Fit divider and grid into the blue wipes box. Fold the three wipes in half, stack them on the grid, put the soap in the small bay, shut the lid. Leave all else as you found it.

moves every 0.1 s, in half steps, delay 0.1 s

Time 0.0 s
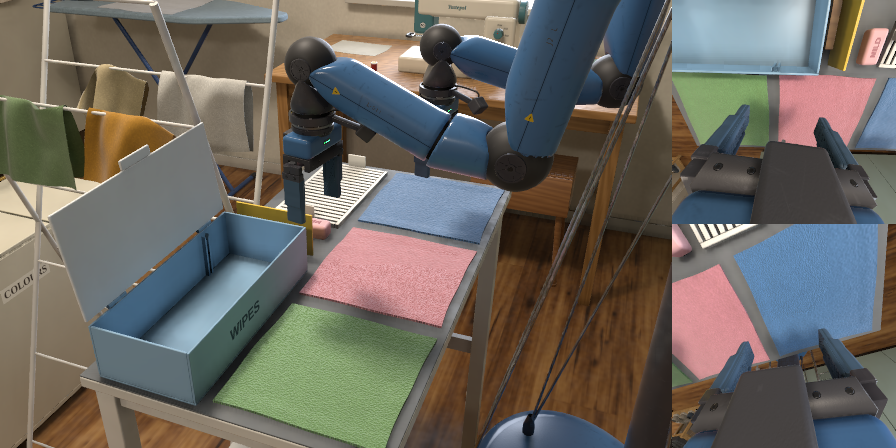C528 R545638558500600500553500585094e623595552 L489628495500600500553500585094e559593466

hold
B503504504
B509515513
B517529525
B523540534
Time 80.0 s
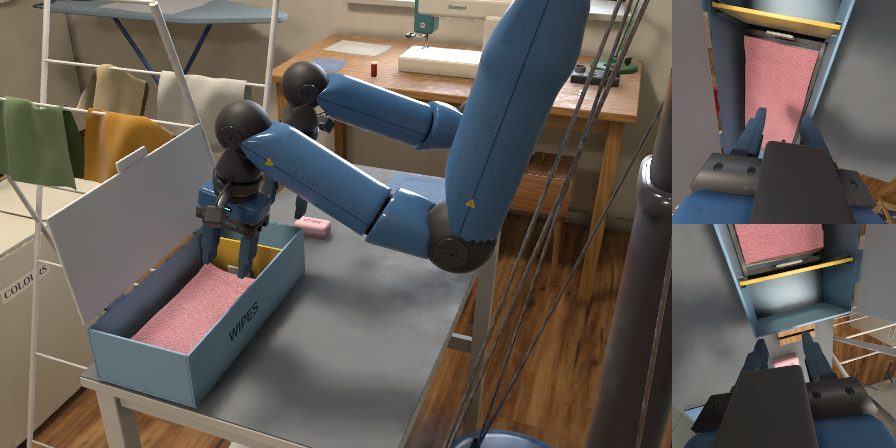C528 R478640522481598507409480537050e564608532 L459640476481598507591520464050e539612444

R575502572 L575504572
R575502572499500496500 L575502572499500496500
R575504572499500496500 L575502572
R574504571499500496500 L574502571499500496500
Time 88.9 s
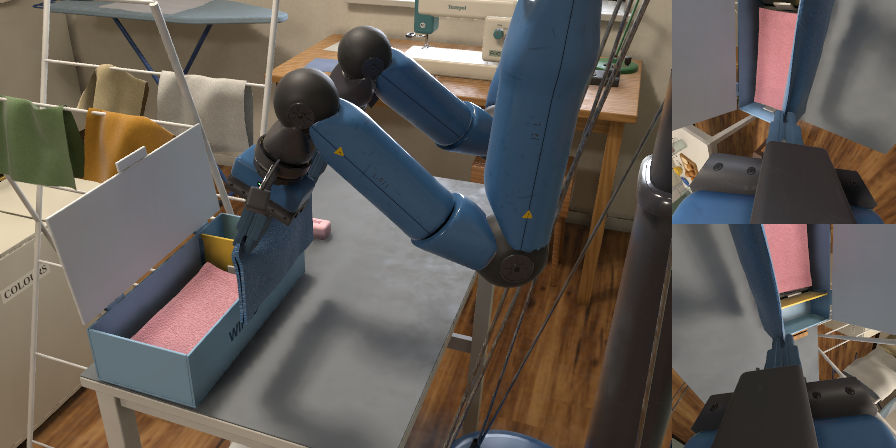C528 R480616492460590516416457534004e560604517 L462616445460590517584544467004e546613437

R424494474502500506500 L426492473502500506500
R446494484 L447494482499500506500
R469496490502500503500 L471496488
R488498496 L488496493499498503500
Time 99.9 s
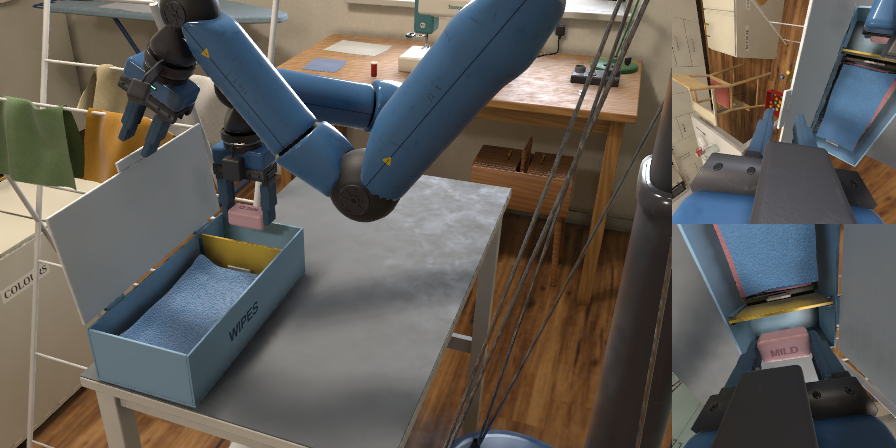C528 R460640511500600500407500538067e537592526 L424596487454587518580550468030e507598455

R500500500
R500510500
R500522500
R501542502
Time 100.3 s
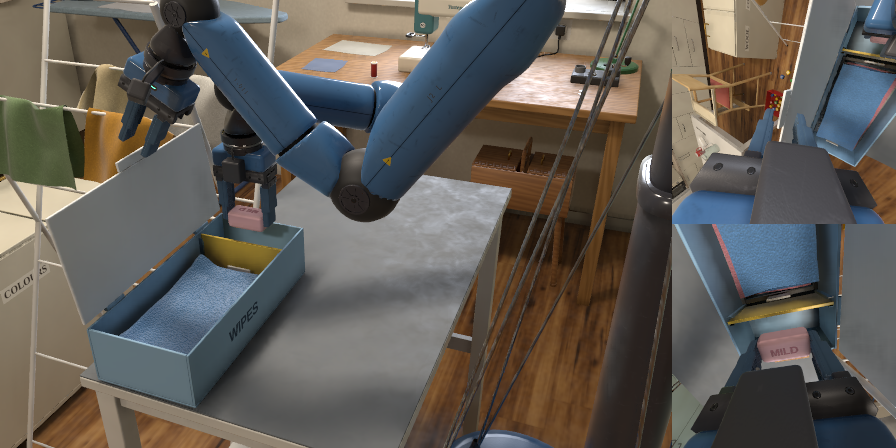C528 R459643512500600500407500538067e538592527 L424596487454587518580550468030e507598455

R501560502501498502500
R501570502
R502568499
R502558499500500500500
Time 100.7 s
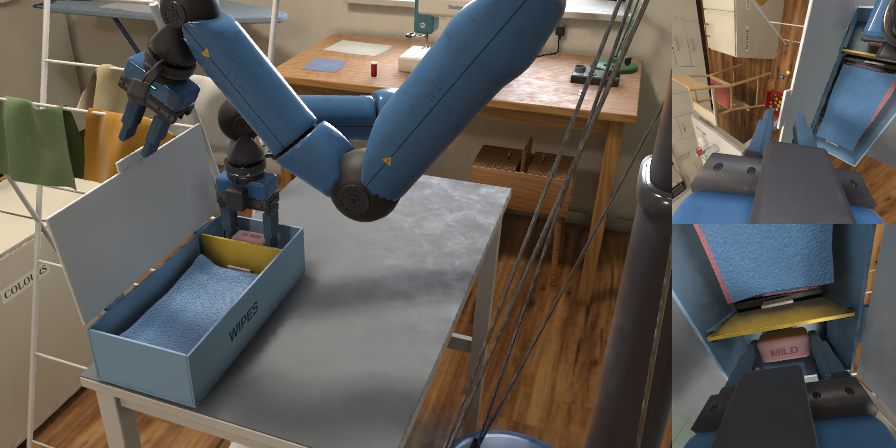C528 R460658512500600500407500537067e538592527 L424596487454587518580550468030e507598455

R500544500
R500526500
R500514500500500500514
R500506500
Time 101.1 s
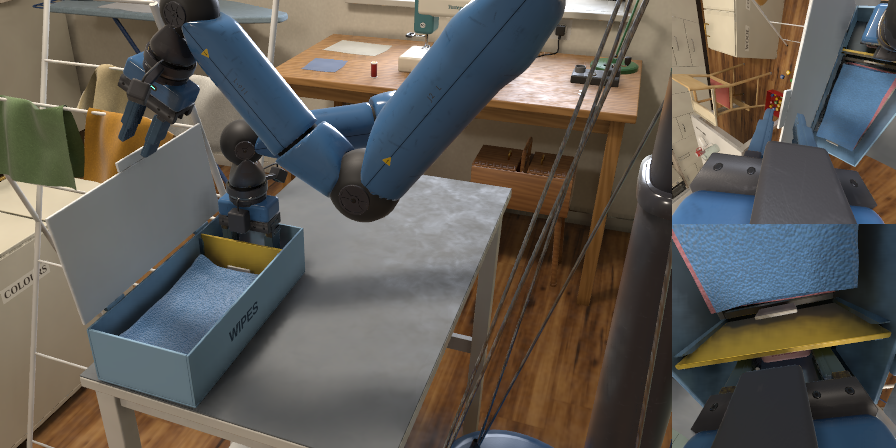C528 R460665512500600500407500537067e537591526 L424596487454587518580550468030e507598455

hold
hold
hold
hold
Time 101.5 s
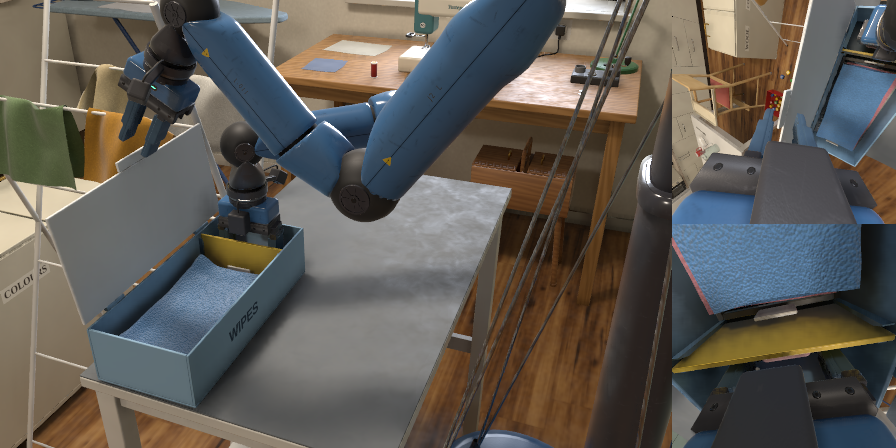C528 R460665512500600500407500537081e537591526 L424596487454587518580550468030e507598455

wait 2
R500484500
R502464499
R502438499
R503418501
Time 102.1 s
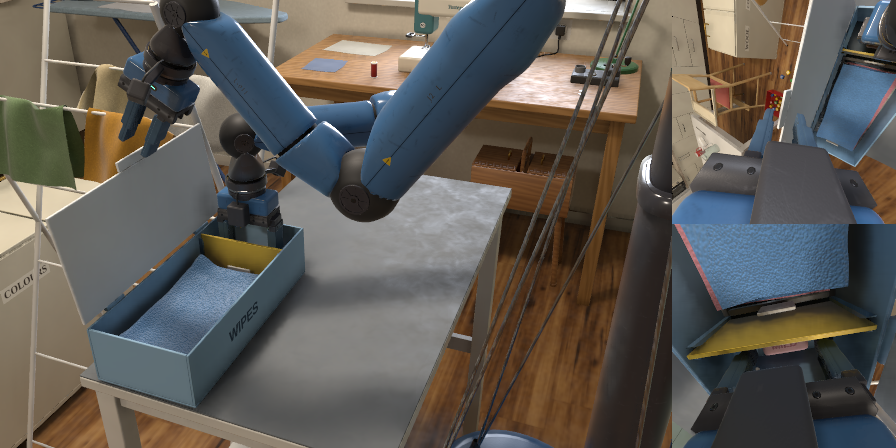C528 R460657512500600500407500537081e538592526 L424596487454587518580550468030e507598455

R511416509501500502500
R523428520501500504500 L500500500
R546456539502500506500 L497504502
R564480556504500507500 L495510503
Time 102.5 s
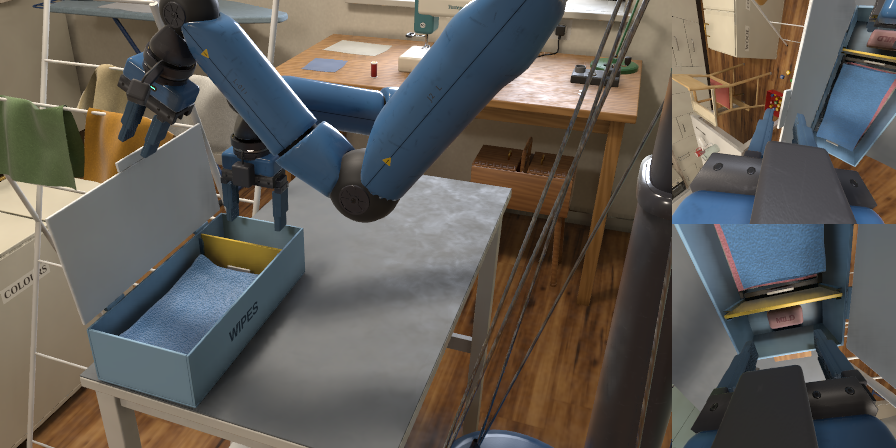C528 R465642516497600501407497537081e545598529 L424597487454587518580550468030e507598455

R572490565506500508500 L492518506
R573492566504500509500 L489524505501500502500
R569494560503500508500 L496524501
R559496552504500507500 L513522494502500503494
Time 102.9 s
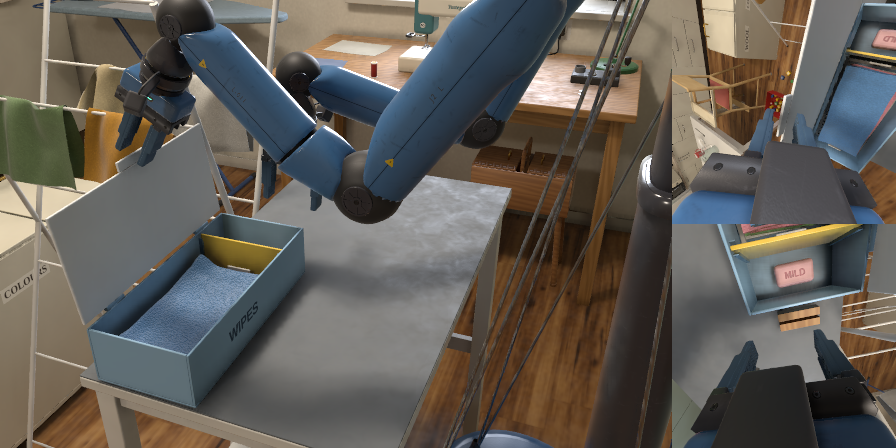C528 R481640530489599503408489537081e562607534 L422602488453586519580550468030e509599454

R542498537503500505500 L545512482504500509500
R526498521 L575508469505500511500
R511498509 L588516465504500514500
R504500502 L588526465506500516500
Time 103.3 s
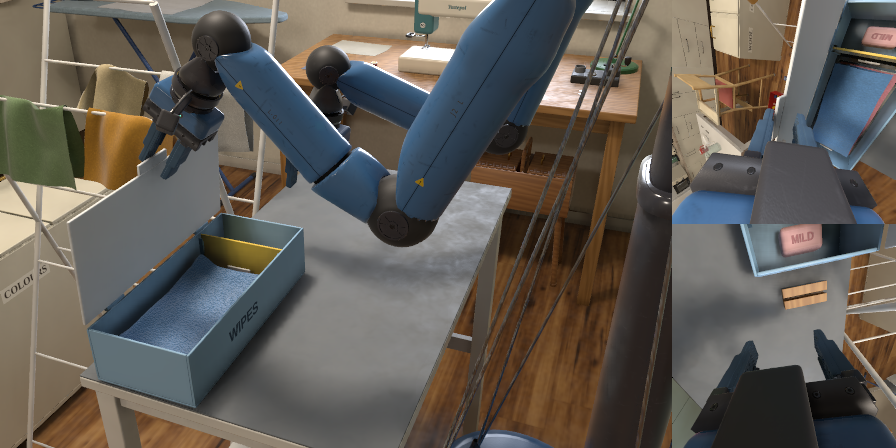C528 R487640535487599505408486537081e569609536 L433604483447582521576557470030e519605450

L581538467506500516500
L575548469506500516500
L569558473507500514500
R500498500501500502500 L562566478507500514500
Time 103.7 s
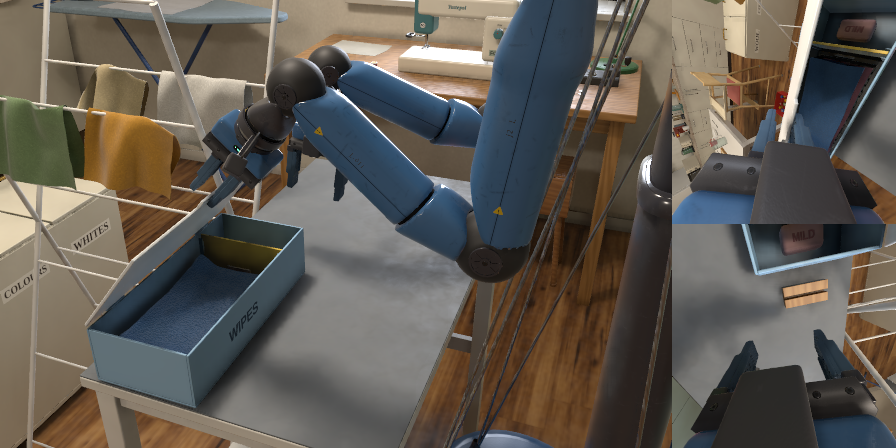C528 R487640536487599505408486537081e569610536 L451613476438574525569567472024e547613440

L553574479507500517500
L545580482507500517500
L536580485507500517500
L527576489507500517500
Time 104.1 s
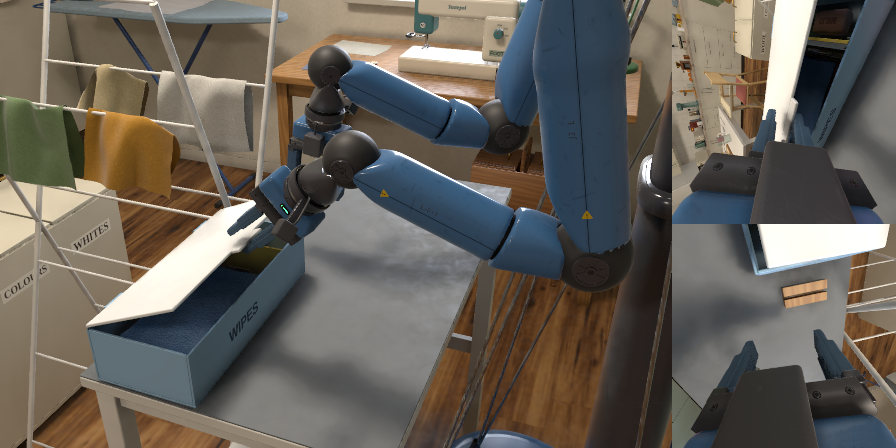C528 R487639536487599505408486537081e570610536 L462630471429565529560576476024e575610430

L517564493504500514500
L508550497503500508500
L503536501
L500526500
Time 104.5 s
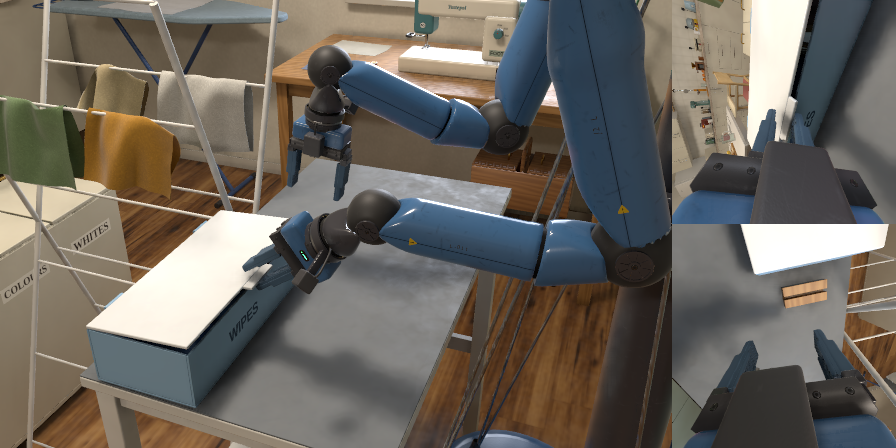C528 R487640536487599505408486537081e570610536 L466644470424557531553582479024e586607427

L500524500
L500522500
L500526500500500500500
L498522501
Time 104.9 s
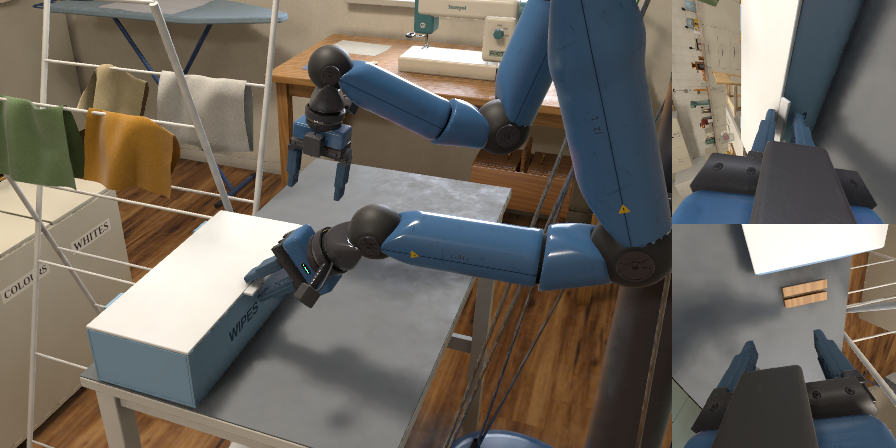C528 R488639535486599505408485536081e570610536 L466648470423556531552583479026e586607427

L498522501
hold
hold
hold
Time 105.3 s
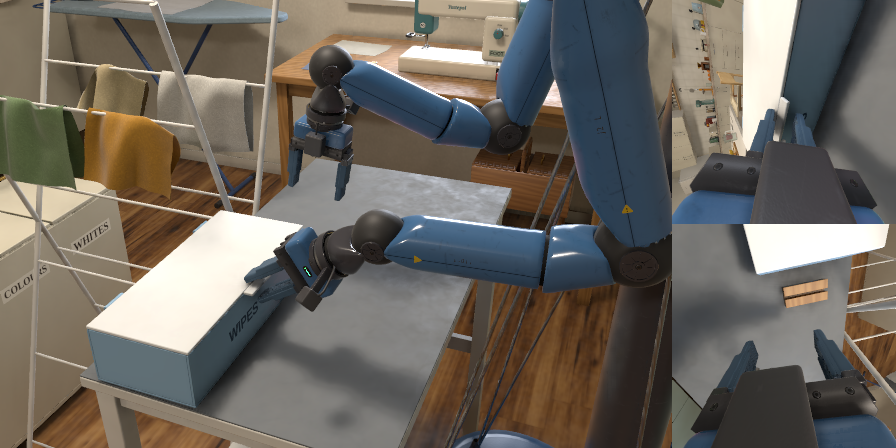C528 R488639535486599505408485536081e570610536 L466648470422554531550584480027e587606427

L498520501497500492507
R494502502
R491502501
hold
R496502501
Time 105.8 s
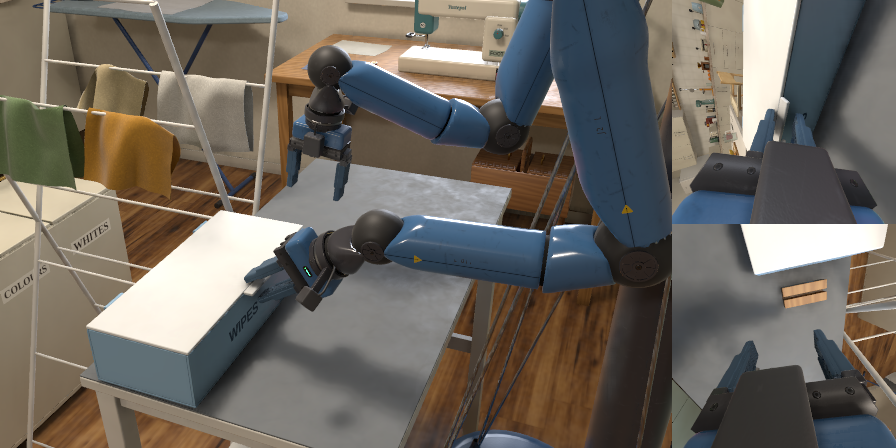C528 R487640536486599505408485536081e569609536 L466648470422554531550584480027e587606427

hold
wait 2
L498510501
L502500499497500492513
L522482493
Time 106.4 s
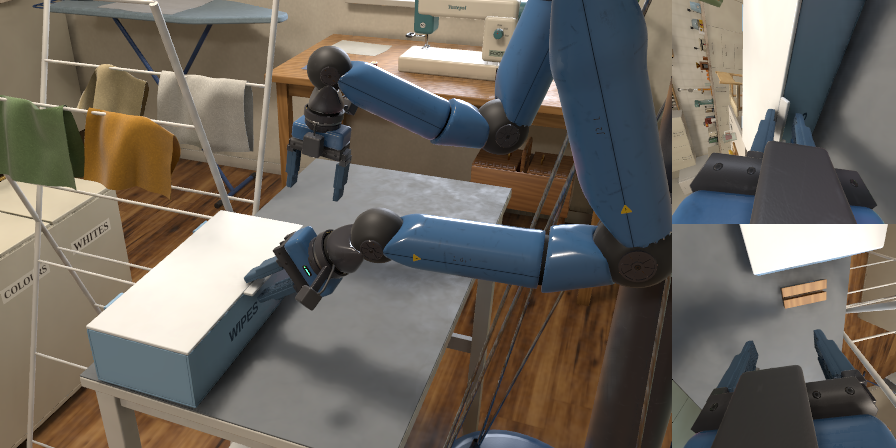C528 R487640536487599505408486537081e569610536 L466648470423556531552583479025e587607427

L545462482
L556452476
L556456479
L540468485
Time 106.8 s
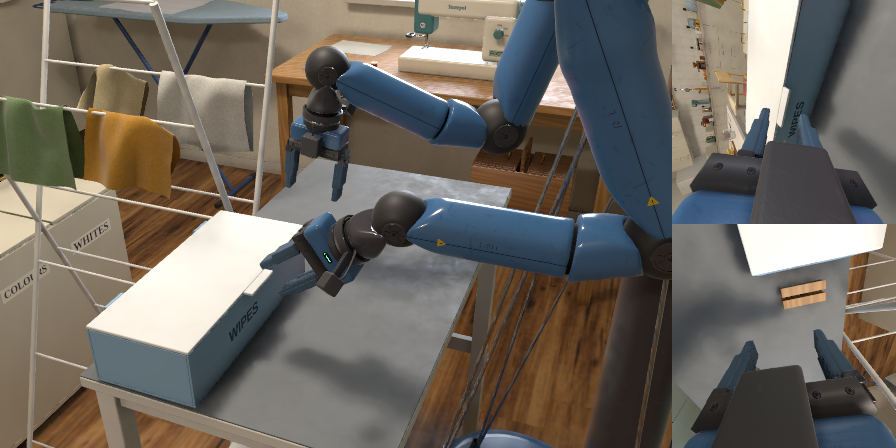C528 R487640536487599505408486537081e569610536 L477639465424557531553582479040e598601424

L522484490
L508494497
hold
L500500500
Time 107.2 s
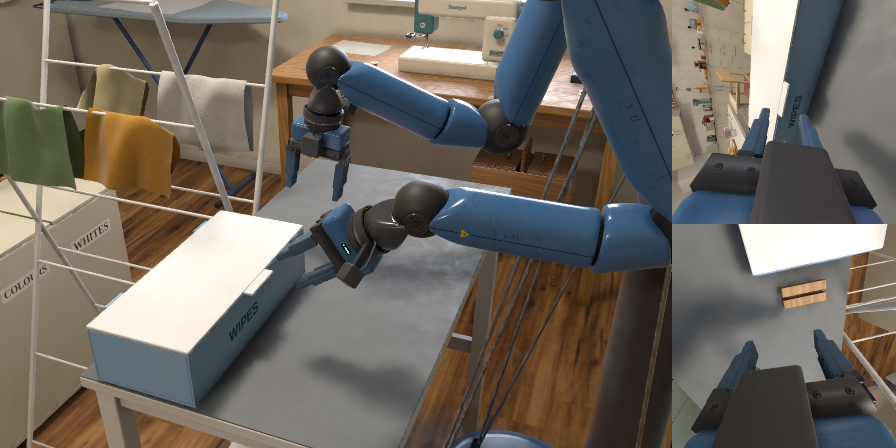C528 R486640536487599505408486537081e569610536 L480636464424557530553582479040e601599424

hold
hold
hold
hold
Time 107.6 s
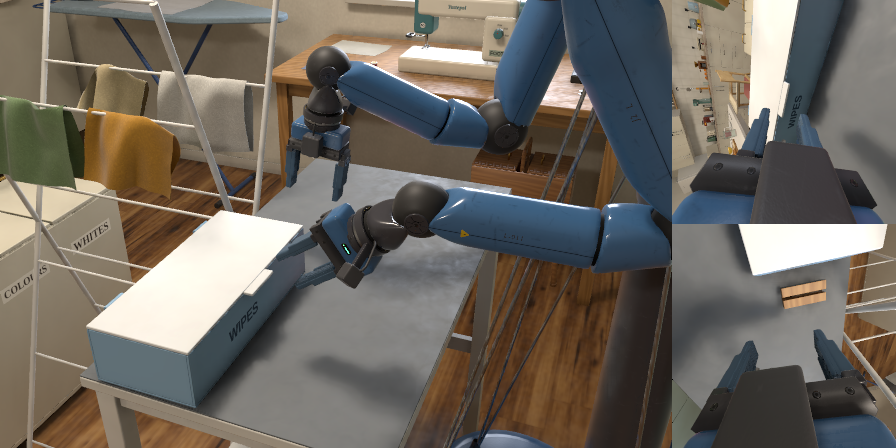C528 R487640536487599505408486537081e569609536 L480636464424557530553582479040e601599424

hold
hold
hold
hold
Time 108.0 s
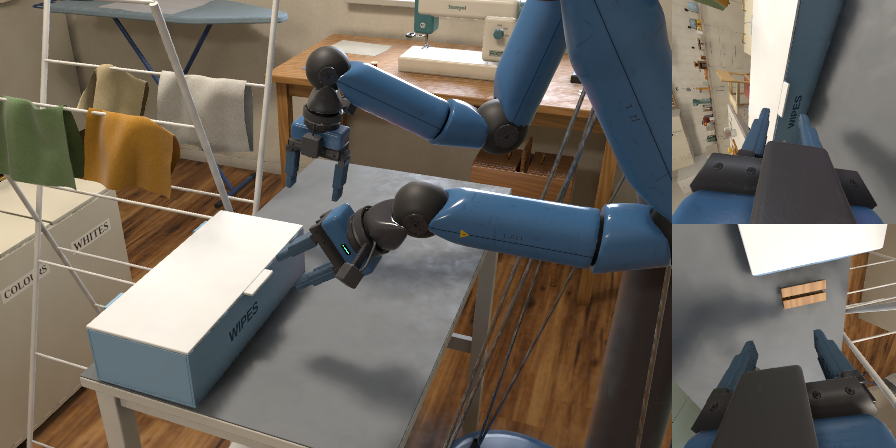C528 R487640536487599505408486537081e569609536 L480637464424557530553582479040e601599424

hold
hold
hold
hold
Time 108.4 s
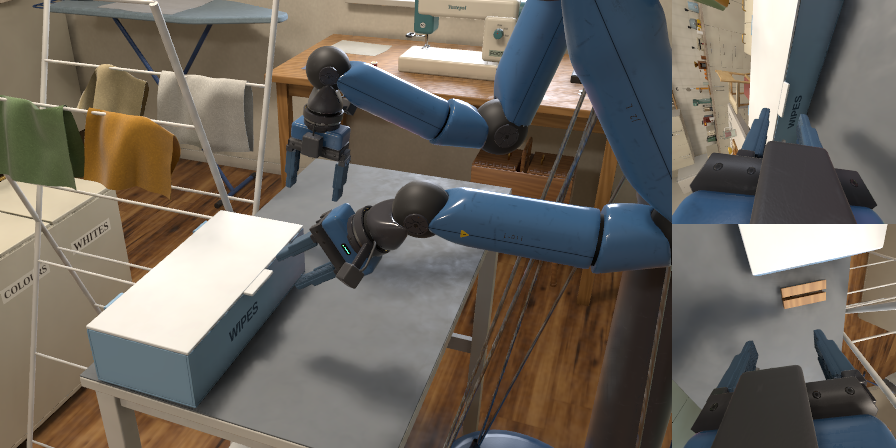C528 R487640536487599505408486537081e569609536 L480637464424557530553582479040e601599424

hold
hold
hold
hold
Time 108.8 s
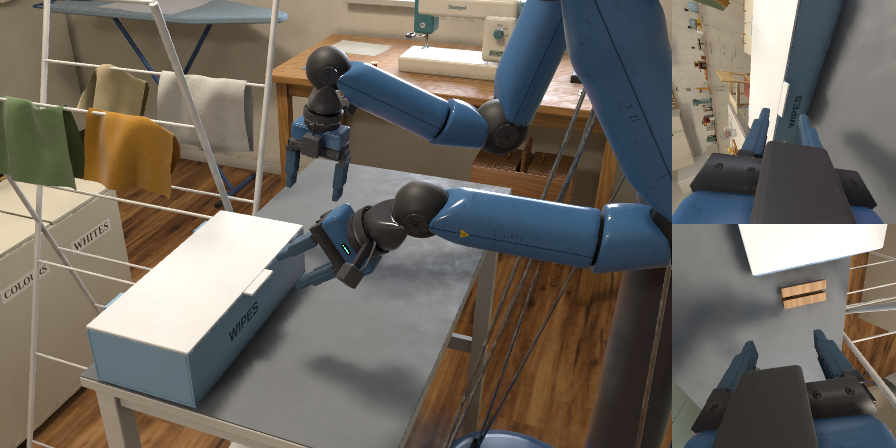C528 R487640536487599505408486537081e569609536 L480637464424557530553582479040e601599424

done
